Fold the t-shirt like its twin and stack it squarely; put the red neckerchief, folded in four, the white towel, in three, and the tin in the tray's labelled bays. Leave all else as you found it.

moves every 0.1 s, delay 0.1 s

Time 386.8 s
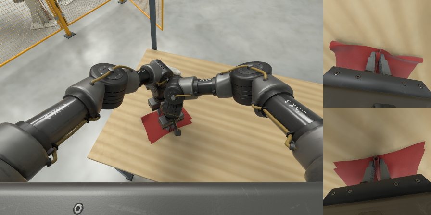C558 R512688334499600503412500453011e565589324 L500688356501600498588500547012e464587319 E500558

hold
L500502500
R501501501500500500496
R501502501 L500501500
R500502500500500500503
hold
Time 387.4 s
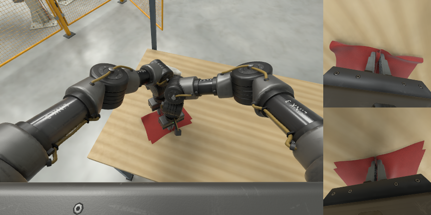C558 R512688334499600503412500453005e566589324 L500688356501600498588500547012e464587319 E500558

hold
L500502500
hold
R500501500
L500501500
R500502501
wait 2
R500501500 L500502500
hold
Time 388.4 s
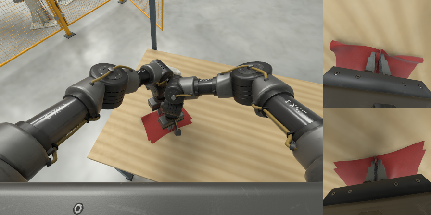C558 R512688334499600503412500453005e565589324 L500688356501600498588500547012e464587319 E500558

hold
R500502500
L500501500
hold
hold
hold
R500501500
hold
L500502500
hold
R500502500 L500501500
hold
hold
hold
R500501500
hold
hold
hold
R500502500
hold
hold
R500501500 L500502500
hold
hold
R500502500
L500501500
hold
hold
R500501500
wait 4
R500502500
hold
hold
R500501500500500500495 L500502500500500500494
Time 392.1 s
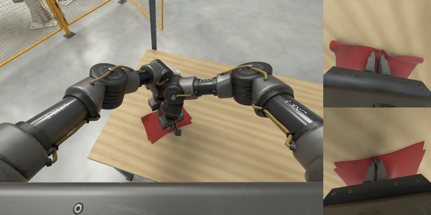C558 R512688334499600503412500453005e566589323 L500688356501600498588500547012e464587319 E500558

L500502500500500500494
L499501500500500500495
R500502500 L499501500
hold
R500501500
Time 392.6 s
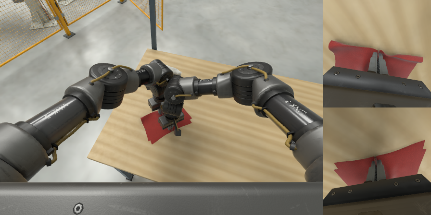C558 R512688334499600503412500453003e566589324 L500688356501600498588500547003e464587319 E500558

hold
hold
R500502500 L499502500
hold
R500501500 L500501500
hold
hold
R500502500
hold
R500501500
hold
L499502500
hold
R500502500 L499501500
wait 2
